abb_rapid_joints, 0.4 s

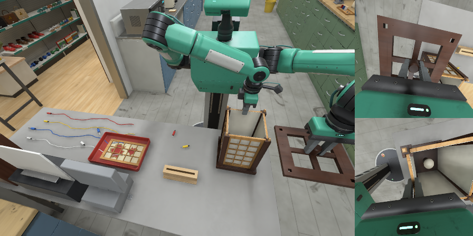R joints 130 -1 -105 107 -53 67 6, 369 125 266, 0 0 -100, 100 -1 0, 6. L joints 120 49 -102 94 -71 99 -136, 594 303 342, 1 0 -100, 0 -100 0, 27. Torso joints 616. Base. Camera 949 -17 819, -65 -20 -73, -21 97 -8
T_ROB_R: MoveAbsJ [130.2,-1.1,-105.1,107.4,-53.4,66.6,6.0], vmax, fine, tool0;
T_ROB_R: g_MoveTo 6.3;
T_ROB_L: MoveAbsJ [119.6,49.4,-102.3,93.8,-70.6,98.6,-136.0], vmax, fine, tool0;
T_ROB_L: g_MoveTo 26.7;
Set_torso [616.4];
Set_base [0.0,0.0,0.0];

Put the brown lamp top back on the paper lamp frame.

T_ROB_R: MoveAbsJ [130.5,-1.3,-105.1,107.6,-53.7,66.6,6.3], vmax, fine, tool0;
T_ROB_R: g_MoveTo 30.3;
T_ROB_L: g_MoveTo 0.0;
